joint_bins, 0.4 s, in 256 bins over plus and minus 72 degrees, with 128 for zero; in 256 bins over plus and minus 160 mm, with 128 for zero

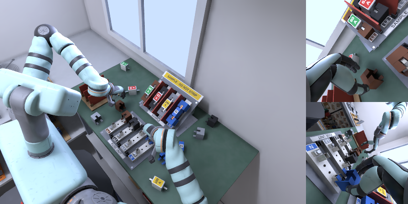R joints 58 62 -25 133 -118 79 138, 431 -99 93, 31 12 -94, 1 99 13, 32, tips 12 15 104, 17 60 105, 3 60 105. L joints 134 68 -115 138 -140 88 -100, 454 177 71, -2 15 -99, -99 -14 0, 43, tips 13 -12 104, 18 -67 105, 3 -67 106. Torso joints 156. Base. Camera 144 -422 803, 44 49 -76, 74 -67 0

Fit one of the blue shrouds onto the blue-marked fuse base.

127 128 126 129 125 127 128 57 128 128 128 128 128 128 128 128 128 123 125 126 128 121 127 134 163 128 128 128 128 128 128 128 128 128 128 128 128 128
